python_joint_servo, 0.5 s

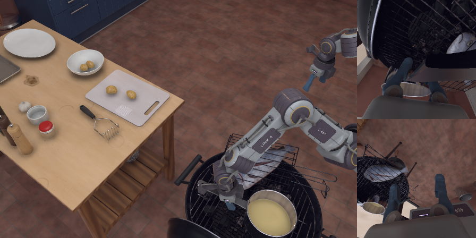R joints 147 -10 72 82 69 -59 4, 308 46 1103, 0 0 -100, 0 -100 0, 72. L joints 148 31 -66 105 -16 -48 -20, 147 531 923, -21 -17 -96, 65 -76 0, 17. Torso joints 451. Base. Camera -156 928 1908, 55 -34 -76, -52 -85 0
right.servo_j([2.562, -0.169, 1.263, 1.428, 1.213, -1.033, 0.063])
right.gripper.move(0.072)
left.servo_j([2.576, 0.536, -1.158, 1.826, -0.280, -0.840, -0.345])
left.gripper.move(0.017)
torso.move(0.451)
base.move(0.000, 0.000, 0.000)

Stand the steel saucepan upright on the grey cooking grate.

right.servo_j([2.561, -0.170, 1.263, 1.427, 1.212, -1.033, 0.064])
left.servo_j([2.392, 0.715, -0.994, 1.713, -0.245, -0.741, -0.319])
left.gripper.move(0.000)
